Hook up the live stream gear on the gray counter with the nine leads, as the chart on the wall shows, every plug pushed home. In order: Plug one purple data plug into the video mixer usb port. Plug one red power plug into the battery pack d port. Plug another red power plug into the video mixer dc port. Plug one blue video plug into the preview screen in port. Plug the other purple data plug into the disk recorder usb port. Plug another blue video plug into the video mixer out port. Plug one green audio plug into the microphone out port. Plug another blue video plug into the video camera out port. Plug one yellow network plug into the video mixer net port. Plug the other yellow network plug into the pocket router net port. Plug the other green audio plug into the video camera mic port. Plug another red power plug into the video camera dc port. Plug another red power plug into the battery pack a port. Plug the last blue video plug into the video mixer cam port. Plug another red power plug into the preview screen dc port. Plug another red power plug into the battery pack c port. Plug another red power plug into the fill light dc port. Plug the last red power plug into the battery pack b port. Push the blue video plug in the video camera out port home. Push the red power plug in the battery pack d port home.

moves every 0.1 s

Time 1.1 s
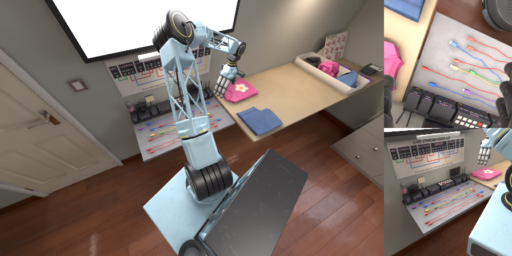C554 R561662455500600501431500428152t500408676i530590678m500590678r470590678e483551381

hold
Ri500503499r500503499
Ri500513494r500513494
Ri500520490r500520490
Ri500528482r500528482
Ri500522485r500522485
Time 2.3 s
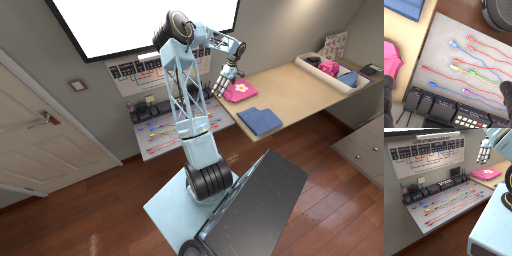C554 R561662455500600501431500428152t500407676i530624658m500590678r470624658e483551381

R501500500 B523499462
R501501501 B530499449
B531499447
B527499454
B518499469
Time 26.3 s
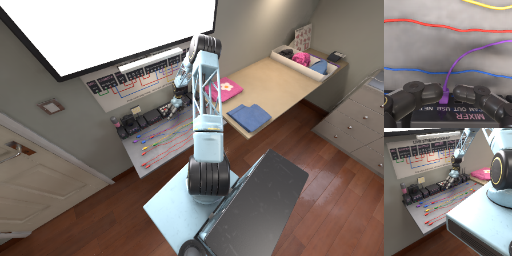C554 R468731459490600499423492437012t500481657i530624658m500517660r470625657e512572398

R490495488500498500500
R479490476500494500500
R470486466499485499500
R468487463499476499500
R468489463499468499500
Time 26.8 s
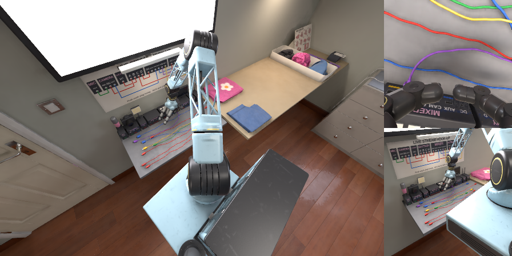C554 R457726446492600497440492420012t500481657i530624658m500517660r470625657e508566395

R467491463499464499500
R467492464498463499500
R469494464498463499500
R470496465499463499500
R469497464499463499500
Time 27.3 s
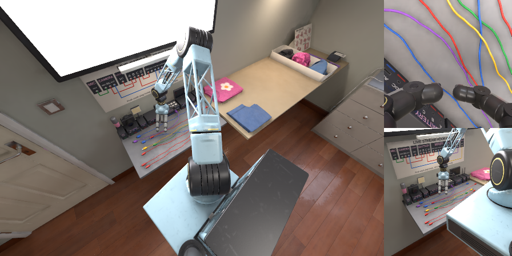C554 R441723427498600492501492400012t500481657i530624658m500517660r470625657e501563393

R468499465499465499500
R469501465499467498500
R470503466500472499500
R470504466500477499500
R475504470500486499500
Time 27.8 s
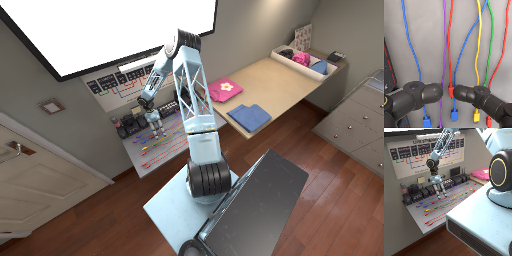C554 R426724410505600492549491413012t500481657i530624658m500517660r470625657e490564391

R479504476500494500500
R487502486
hold
R501500500
hold
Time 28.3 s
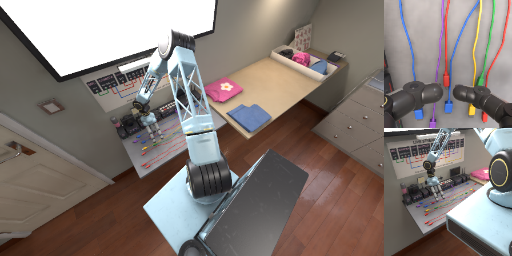C554 R421725405505600492551491414012t500481657i530624658m500517660r470625657e484564390

hold
R493509494500498500500t500497500m500503500
R487519488499496499500t500496500m500504500
R485528485499495499500
R488530488500495500500
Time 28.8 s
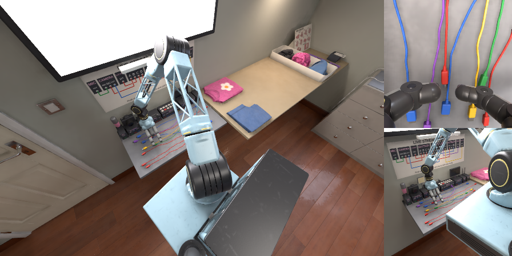C554 R417733401506599491555490417019t500478657i530624658m500520660r470625657e479569391

R494529493
R497526496500498500500
R499516499
R499506499
hold
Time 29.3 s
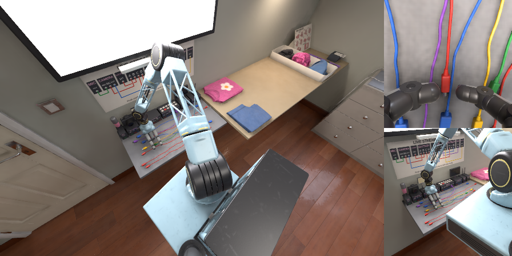C554 R415742399506599492557490419020t500478657i530624658m500521660r470625657e473577393

hold
hold
R500501500
R500503500
R500506501
